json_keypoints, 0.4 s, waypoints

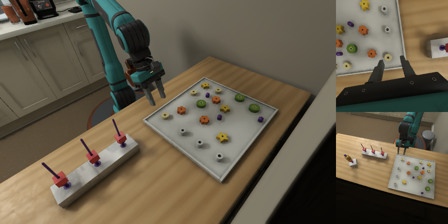R 544 -38 123, 34 5 -94, 16 -99 1, 45. Camera 975 -306 540, -58 42 -70, 63 77 -6
{"arm": {"points": [503.4, -44.3, 235.7, 538.5, -6.6, 122.6, 548.7, -70.3, 123.0]}}

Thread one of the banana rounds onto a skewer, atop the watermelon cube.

{"arm": {"points": [501.9, -21.8, 171.9, 536.4, 17.3, 59.1, 547.6, -46.3, 59.0]}}
